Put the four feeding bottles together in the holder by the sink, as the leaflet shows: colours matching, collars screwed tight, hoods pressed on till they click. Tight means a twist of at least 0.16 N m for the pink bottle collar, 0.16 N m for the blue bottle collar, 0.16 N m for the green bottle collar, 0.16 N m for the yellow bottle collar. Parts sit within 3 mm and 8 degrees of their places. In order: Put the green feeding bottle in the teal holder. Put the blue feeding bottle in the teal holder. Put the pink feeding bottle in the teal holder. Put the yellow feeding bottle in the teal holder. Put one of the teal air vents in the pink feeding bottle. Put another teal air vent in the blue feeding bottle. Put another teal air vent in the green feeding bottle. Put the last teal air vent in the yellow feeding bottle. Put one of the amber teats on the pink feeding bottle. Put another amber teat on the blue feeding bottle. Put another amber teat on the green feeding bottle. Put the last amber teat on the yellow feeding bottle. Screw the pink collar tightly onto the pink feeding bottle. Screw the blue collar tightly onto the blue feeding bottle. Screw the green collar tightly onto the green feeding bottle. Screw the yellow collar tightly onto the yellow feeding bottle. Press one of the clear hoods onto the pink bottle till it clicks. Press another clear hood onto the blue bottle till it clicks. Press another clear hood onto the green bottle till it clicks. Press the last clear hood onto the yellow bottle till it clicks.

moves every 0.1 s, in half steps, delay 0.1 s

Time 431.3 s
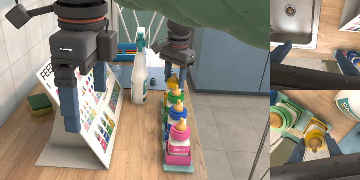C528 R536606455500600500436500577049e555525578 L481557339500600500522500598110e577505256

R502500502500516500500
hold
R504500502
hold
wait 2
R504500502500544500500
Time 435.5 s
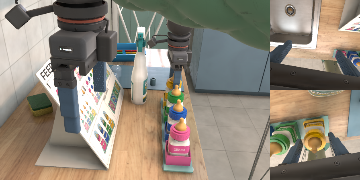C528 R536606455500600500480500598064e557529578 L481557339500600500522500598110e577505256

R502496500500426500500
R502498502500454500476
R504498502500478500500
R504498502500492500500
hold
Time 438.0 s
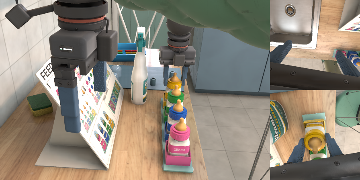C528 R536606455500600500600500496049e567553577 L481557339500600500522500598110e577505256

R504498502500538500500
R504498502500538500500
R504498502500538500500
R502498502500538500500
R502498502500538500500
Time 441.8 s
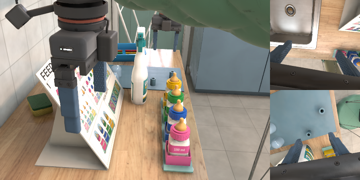C528 R530594507500600500599500490066e601537612 L481557339500600500522500598110e577505256

R432524550500464502500
R422522538500464502500
R414522528500464500500
R404522518502464500500e438498466
R400522508502466502500
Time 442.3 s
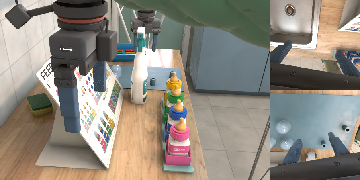C528 R508601518501600499597499524066e594536608 L481557339500600500522500598110e577505256

R400526502500468502500
R408532502500472502500
R434538502500480502500
R462538500500488502500
R484524500
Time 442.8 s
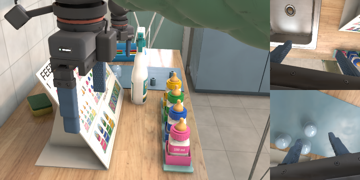C528 R484611518500600500588500547066e582539599 L481557339500600500522500598110e577504256

hold
hold
hold
R502516500
R500534500
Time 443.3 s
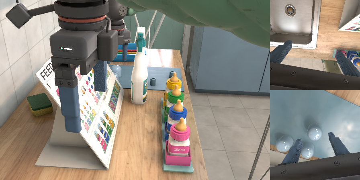C528 R484612518500600500588500548066e581540598 L482557339500600500522500598110e577504256

R502546500
R502548502
R504542502
R504528502
R502512502
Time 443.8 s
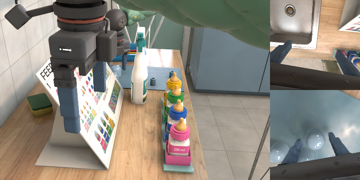C528 R484624518500600500588500548066e581544596 L481557339500600500522500598110e577504256

hold
R502498500
R502498500500500500471
hold
hold
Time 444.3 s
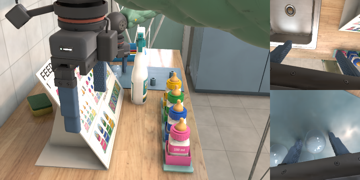C528 R483626518500600500588500548056e581545596 L481557339500600500522500598110e577505256

hold
hold
hold
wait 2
R504472502
R504442502
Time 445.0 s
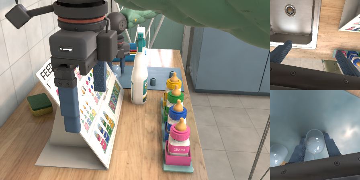C528 R484625518500600500588500548044e581544596 L481557339500600500522500598110e577505256

R502414502
R502402500
R504394498500494500500
R502394490500488500500
R500394474500484500500
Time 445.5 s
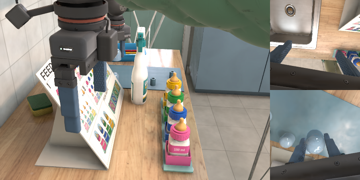C528 R484601518499600500586501550044e580533600 L481557339500600500522500598110e577504255

R502406456500480500500
R500420434500478500500
R498434418500474500500
R500452404500472498500
R502464402500472500500
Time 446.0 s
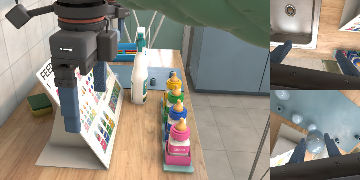C528 R483580501499600500574500567044e569526592 L481557339500600500522500598110e577505256

R506474398500470500500
R510480396498468500500
R514486396498468500500
R518490396500468500500
R520494396500468500500
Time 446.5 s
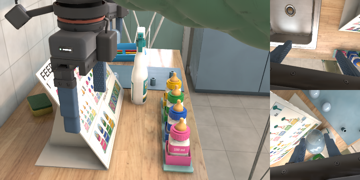C528 R485574470500600500549500587044e554526576 L481557339500600500522500598110e577504256

R522498396500470500500
R524502396498470500500
R528504396498472502500
R530504396500474502500
R532504400500474500500
